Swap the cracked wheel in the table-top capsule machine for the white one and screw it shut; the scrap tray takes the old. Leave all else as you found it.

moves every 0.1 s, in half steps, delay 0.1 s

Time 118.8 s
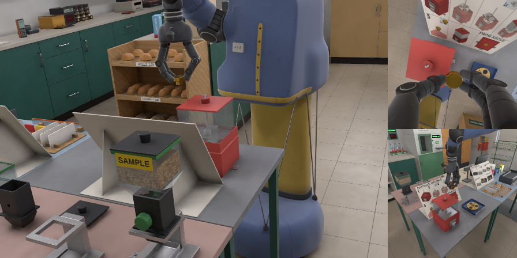C522 R485583586500600501400500503027t500475675i515525677m485526677e452471690

R562476481500396500500
R551490484500416500500
R534500489500440500500
R523508494501454498500
R523510494499458498500e538482499
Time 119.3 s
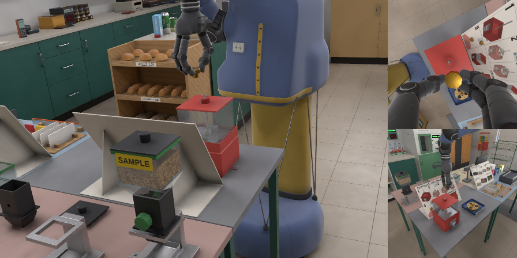C522 R497580582499600501425500434027t500475675i515525677m485526677e464465688

R525510493498460499500e585454510
R524516495498458499500e625440514
R521526498500456500500e638448507
R515530498498460499500e627468500
R506532500498472499500e584488491
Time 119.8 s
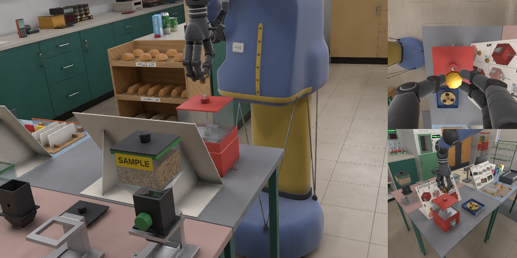C522 R502586580499600501456500410027t500475675i515525677m485526677e495453690

R501530502499484498500e548500487
R499520502499494498500e514504487
R502512501
hold
hold
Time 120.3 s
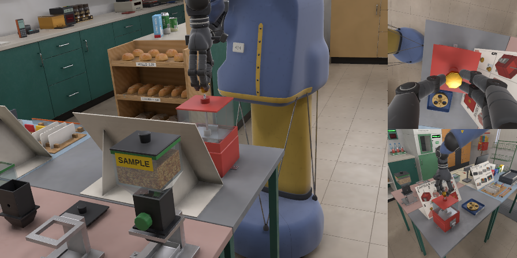C522 R502592580500600500466500406027t500475675i515525677m485526677e501453688

hold
R504498501500498500500
R501502502
R501504502
R502504501
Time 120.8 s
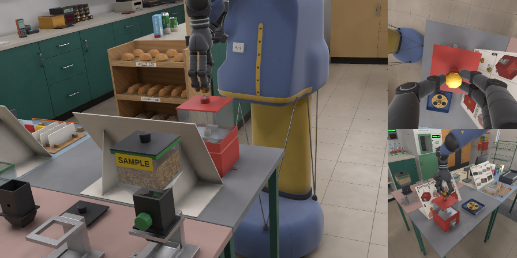C522 R502593580500600500467500406027t500475675i515525677m485526677e501453688

R502504501
R502506501
R502508501
R504508501
R504508501
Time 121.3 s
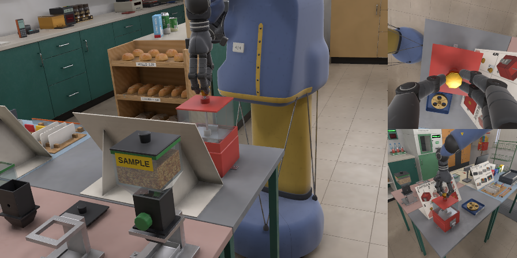C522 R502595580500600500467500406027t500475675i515525677m485526677e501453687

R502508501
R502508501
R502498501
R504498501
hold
hold
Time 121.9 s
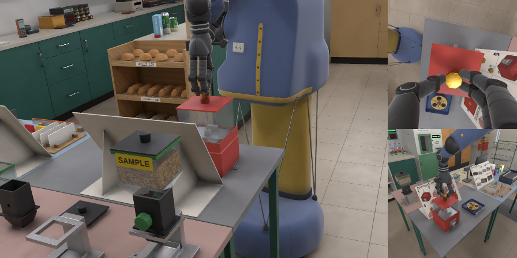C522 R502596580500600500467500406027t500475675i515525677m485526677e501454687

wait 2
R504498499500526500500e467510492
R504500499500554500500e438518490
R504500499500582500500
R504500499502600501500
R505500497502610501500
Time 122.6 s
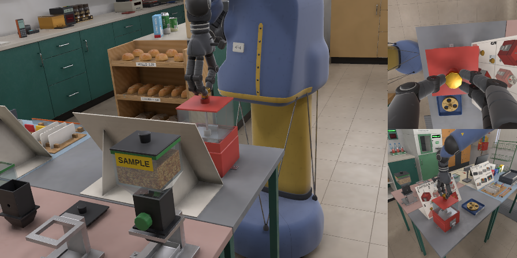C522 R502596580499600499430499429027t500475675i515525677m485526677e489457686

R505500497500614500500
R503500497500612500500
R503500497500610500500
R503500497500610500500
R502500499500612500500
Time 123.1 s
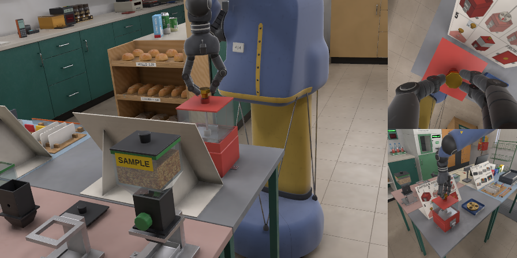C522 R502596579499600500403499523027t500475675i515525677m485526677e474464683

R501500498500612500500e453534484
R501500498500612500500
R501500498500608500500
R500500500500608500500
R500500500500606500500t500525490i500479493e461536484
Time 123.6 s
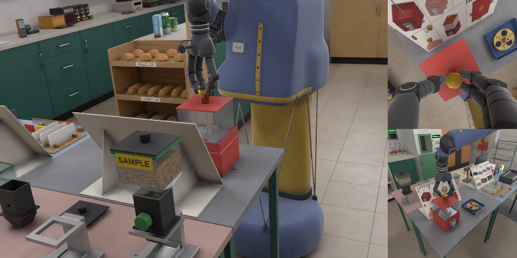C522 R502596579500600500467500595027t500475675i515525677m485526677e461473679

R500500500499606502500
R502500501499606502500
R502500501498604499500
R502500501498600499500e470532487
R501500502500592500500e488516490
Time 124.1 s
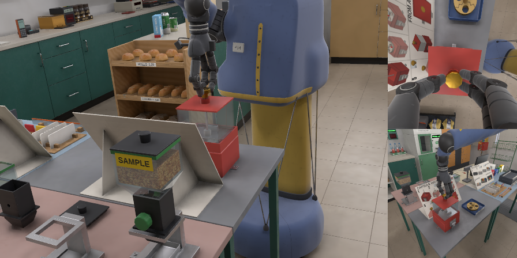C522 R501596579500600500559500580027t500475676i515525677m485526677e452481677

R502500501499588502500
R502500501499592502500e481528488
R501500502500598500500
R501502502500602500500e477534487
R504502501500602500500
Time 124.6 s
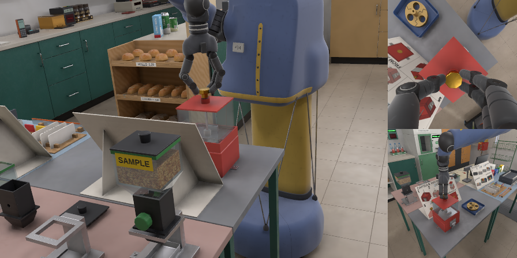C522 R501596580500600500600500508027t500475676i515525677m485526677e447487675

R504500501499602502500
R504502501499602502500e481532486
R504502501500600500500
R504502501500602500500e485530487
R504502499500600500500
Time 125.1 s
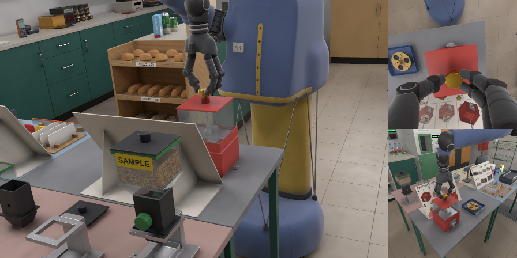C522 R501596580500600500566500425027t500475676i515525677m485525677e442495672

R506502500499596502500
R504502499499592502500e495516490
R504502499500594500500e500508494
R504502499500596500500
R504502499500574500500
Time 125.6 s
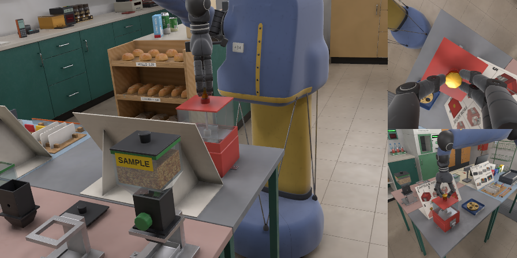C522 R502596580500600500484500401027t500475676i515524677m485525677e440499670

R504502499500536500500
hold
hold
R502500499t500518493i500486495m500485495e506490502
R502500499500496500500t500505498i500496499m500495499e513478506
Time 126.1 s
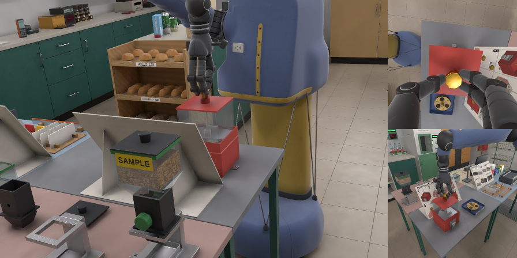C522 R502596580500600500460500408027t500475676i515524677m485525677e440500670

R502500499499482502500t500499500i500501500m500501500e516472509
R500502500499464502500t500498500i500502500m500502500
R500502500500436500500t500498500i500504500m500504500
R500500500500412500500t500496500i500505500m500505500
R500498500500400500500t500493500i500507500m500507500
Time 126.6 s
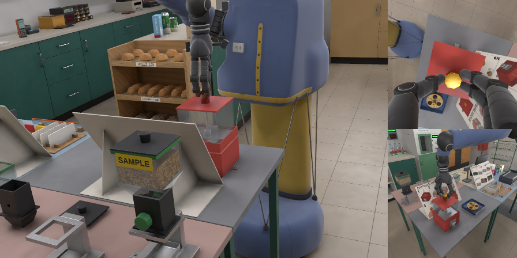C522 R502597580500600500493500400035t500470676i515528677m485528677e443494672

R502496501500398500500t500493501i500506501m500505501
R502496499502398501500t500496501e519474508
R502496499502398501500t500499500
R502498499500398500500e522472509
R502498499500400500500
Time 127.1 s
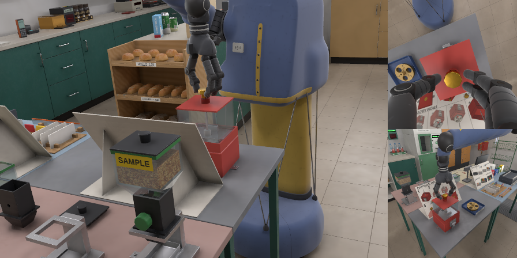C522 R501596580500600501576501435048t500464677i515534678m485534678e448487674

R502498501500400500500e522472509
R502498501500398500500
R502498501500396500500e526470510
R502498499500396500500
R504498499500396500500
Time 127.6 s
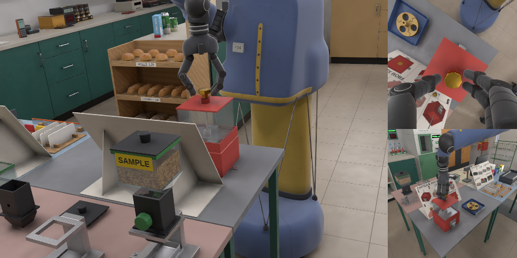C522 R501597579500600500598500522047t500464676i515534678m485534678e455479677

R504498499500394500500e535470508
R504498499500394500500
R504496499500394500500
R504496499500392500500e539470509
R504498501500392500500
